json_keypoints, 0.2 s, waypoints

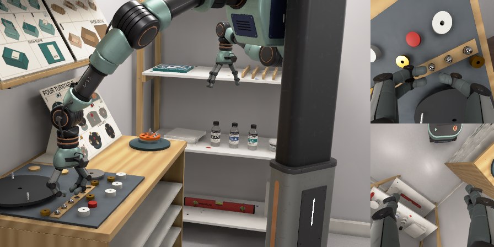R 594 -180 227, 0 0 -100, 0 100 0, 126, tips 0 -75 146, 12 74 147, -12 74 147. L 115 683 35, 0 0 -100, -26 96 0, 18, tips 0 18 129, 12 -17 131, -12 -17 130. Base. Camera -1189 1091 595, 83 -50 -25, -51 -86 3
{"right": {"points": [594.0, -180.2, 346.9, 593.9, -253.4, 227.0, 593.7, -107.3, 226.7], "thumb": [0.0, -74.9, 145.6], "index": [11.5, 73.6, 146.7], "middle": [-11.5, 73.6, 146.7]}, "left": {"points": [114.8, 683.1, 154.5, 110.3, 701.6, 34.5, 120.3, 664.9, 34.5], "thumb": [0.0, 18.3, 129.2], "index": [11.5, -16.9, 131.2], "middle": [-11.5, -16.7, 130.0]}, "base": [0.0, 0.0, 0.000]}

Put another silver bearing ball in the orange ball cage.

{"right": {"points": [593.8, -180.1, 347.0, 593.8, -253.4, 227.1, 593.6, -107.3, 226.9]}, "left": {"points": [111.8, 682.1, 142.1, 107.3, 700.6, 22.1, 117.3, 664.0, 22.1], "thumb": [0.0, 17.6, 129.3], "index": [11.5, -16.2, 131.4], "middle": [-11.5, -16.8, 129.9]}, "base": [0.1, 0.0, 0.000]}
